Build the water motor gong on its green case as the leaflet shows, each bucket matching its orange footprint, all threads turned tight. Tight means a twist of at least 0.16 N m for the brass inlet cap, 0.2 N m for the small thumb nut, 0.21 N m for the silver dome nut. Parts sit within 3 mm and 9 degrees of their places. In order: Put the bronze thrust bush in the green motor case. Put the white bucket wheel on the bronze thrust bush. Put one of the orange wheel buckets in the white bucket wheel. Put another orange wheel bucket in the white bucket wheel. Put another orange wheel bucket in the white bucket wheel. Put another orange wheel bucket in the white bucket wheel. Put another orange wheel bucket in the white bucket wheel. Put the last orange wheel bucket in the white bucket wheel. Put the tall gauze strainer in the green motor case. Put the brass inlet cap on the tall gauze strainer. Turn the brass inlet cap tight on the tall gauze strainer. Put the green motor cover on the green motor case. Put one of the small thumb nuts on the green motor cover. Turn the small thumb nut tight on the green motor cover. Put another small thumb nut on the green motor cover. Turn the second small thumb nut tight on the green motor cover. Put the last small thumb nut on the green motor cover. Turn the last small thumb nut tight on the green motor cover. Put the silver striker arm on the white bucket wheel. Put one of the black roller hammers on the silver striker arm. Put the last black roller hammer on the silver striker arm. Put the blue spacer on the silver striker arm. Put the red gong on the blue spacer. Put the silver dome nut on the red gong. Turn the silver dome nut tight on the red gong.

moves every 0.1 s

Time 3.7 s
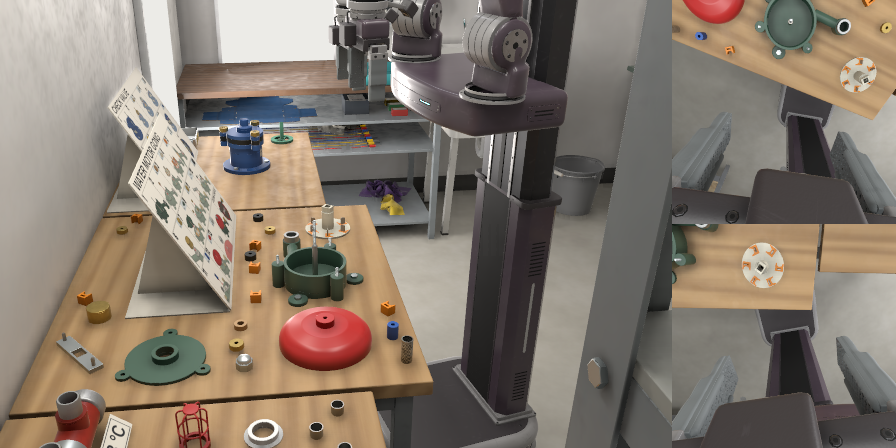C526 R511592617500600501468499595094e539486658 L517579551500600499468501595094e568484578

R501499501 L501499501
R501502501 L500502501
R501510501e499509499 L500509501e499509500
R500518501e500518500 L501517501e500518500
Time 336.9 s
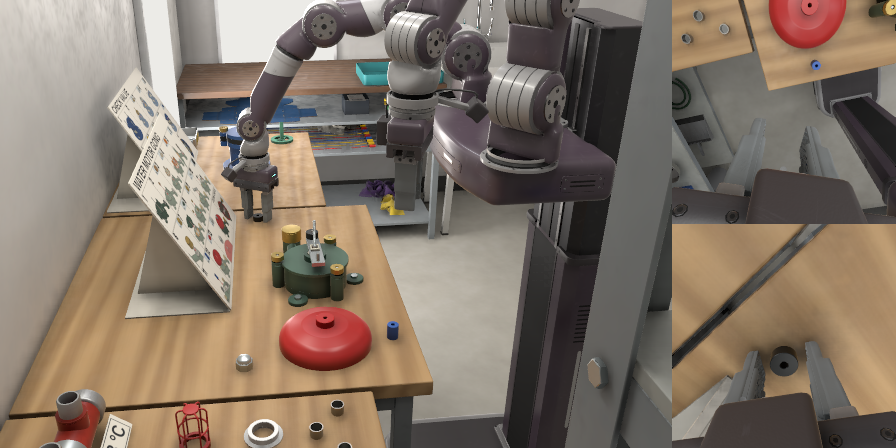C526 R456672615501600501592499461040e497558616 L530600475500600500528500596035e570500512

R501499500
hold
R501499500500500500460
hold
hold
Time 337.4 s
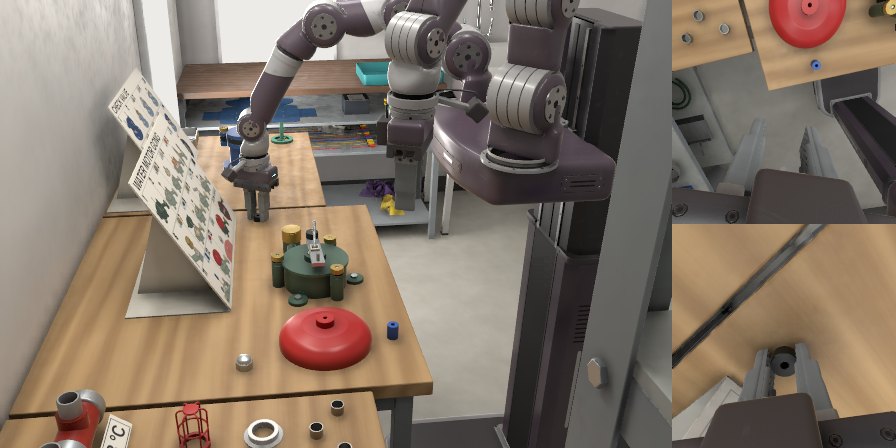C526 R457672615501600501592499461022e497558616 L530600475500600500528500596035e570500512

hold
R501497499
R500489494
R500480487
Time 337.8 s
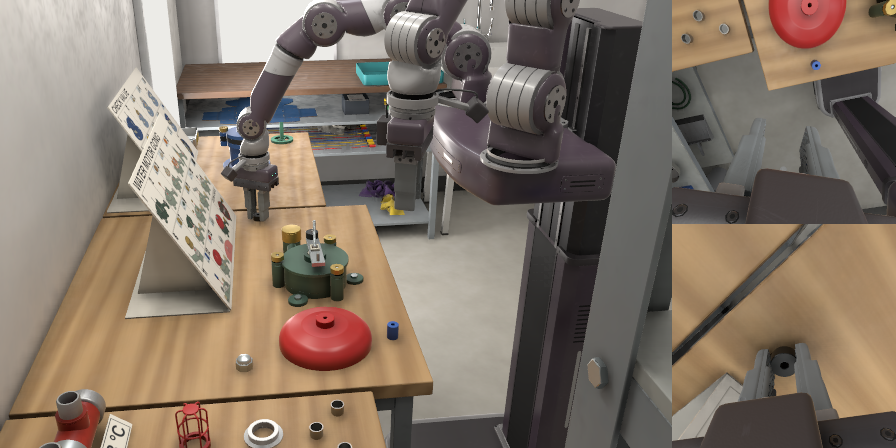C526 R456670614501600501592499461022e497557615 L530600475500600500528500596035e570500512

R500472475499498500500
R502467464499497500500
R504465457500495500500
R506466453500493500500
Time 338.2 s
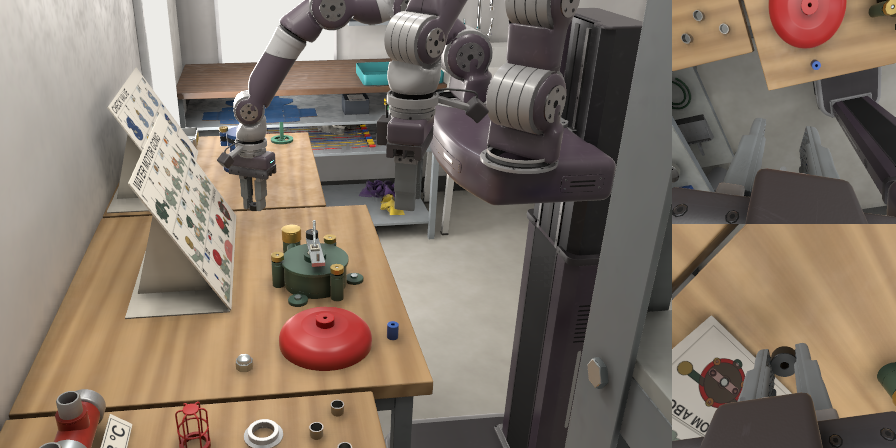C526 R457657600500600501594500465022e501547607 L530600475500600500528500596035e570500512

R509468451500491499500
R511469450499490499500
R514470450499490499500
R517472451499490499500
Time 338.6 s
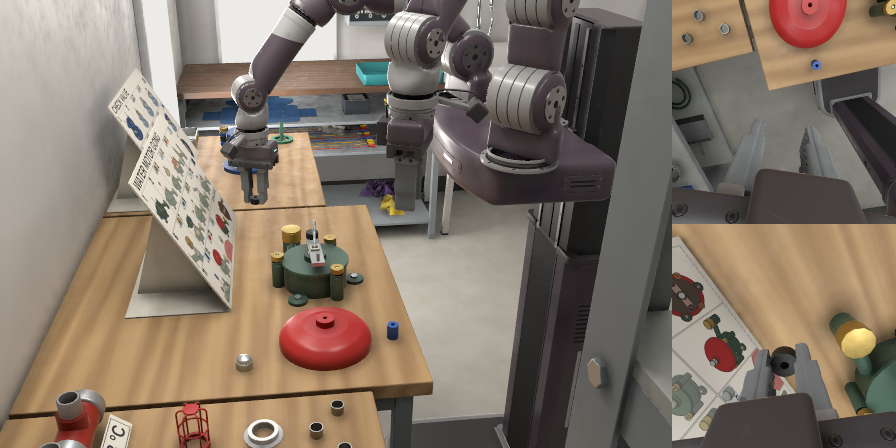C526 R461645579501600501598500478022e507538595 L530600475500600500528500596035e570500512

R521474450499490500500
R523476450499490500500
R526479451500490499500
R529482451500490499500
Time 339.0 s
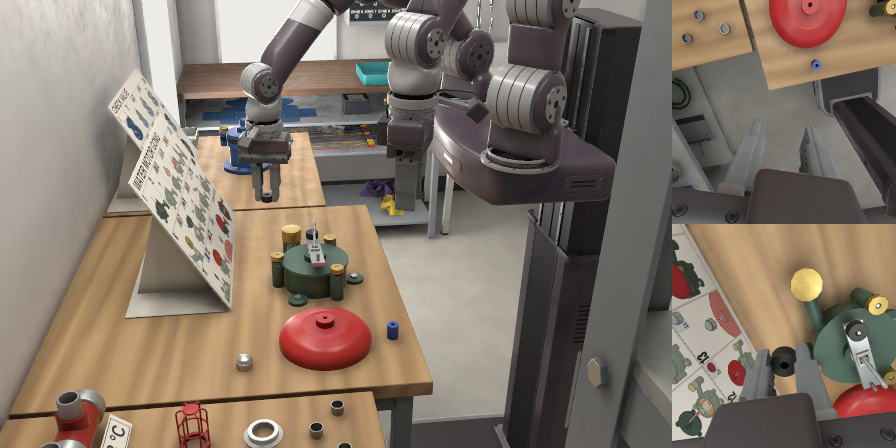C526 R471635558501600502600499493022e516532584 L530600475500600500528500596035e570500512

R533487453499490499500
R536492455499490499500
R537502458499492500500
R537513462499493500500
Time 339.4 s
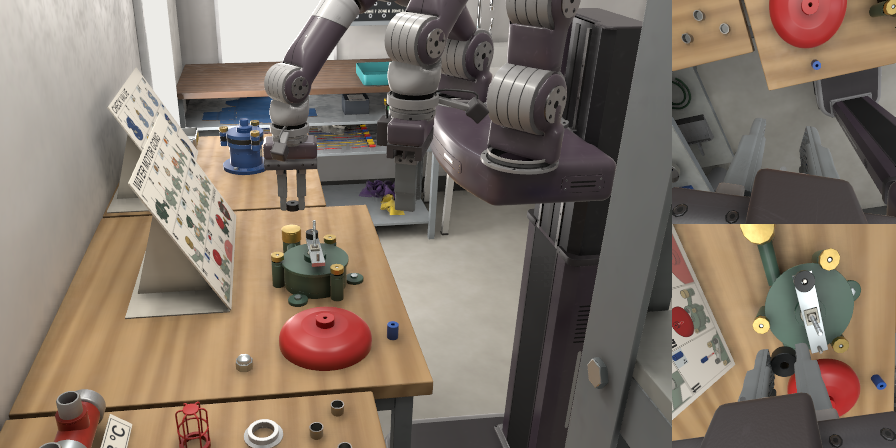C526 R485632538501600502600499507022e524531574 L530600475500600500528500596035e570500512

R530524473499495500500
R521531483499497499500
R511529492
R505522497
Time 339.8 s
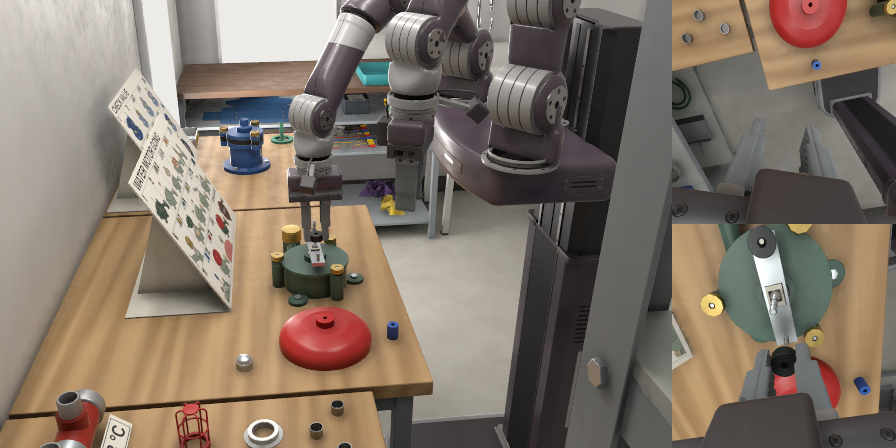C526 R495643530501600502599498512022e527538567 L530600475500600500528500596035e570500512

R502511500
hold
hold
R501499502
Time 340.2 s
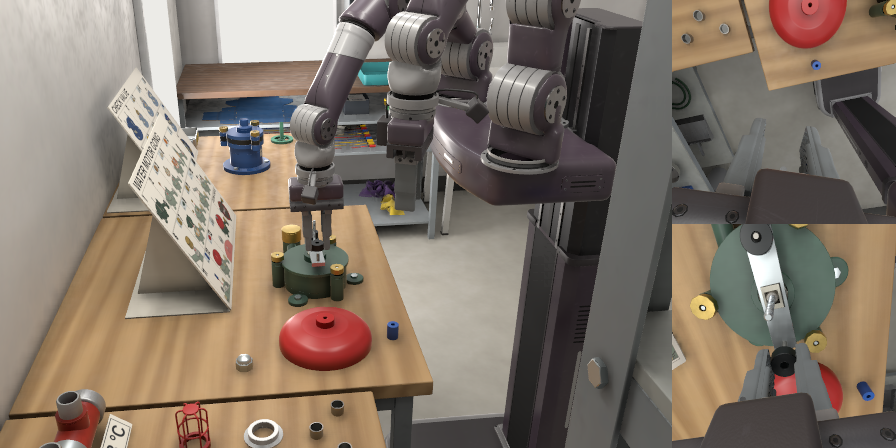C526 R495646529501600501599499512022e526540566 L530600475500600500528500596035e570500512

hold
R501500502500500501500
R501502502
R501506501
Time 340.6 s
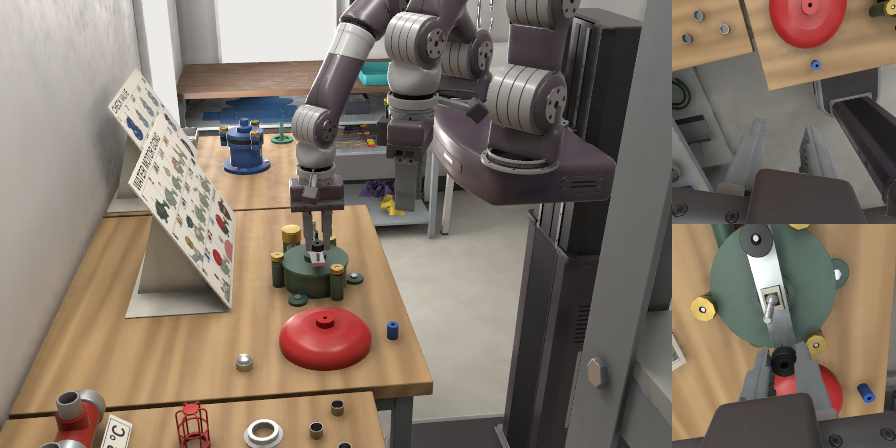C526 R495647530501600501599499512022e526540566 L530600475500600500528500596035e570500512

R501510501
R501512501
R501512501
R500507501500503501500
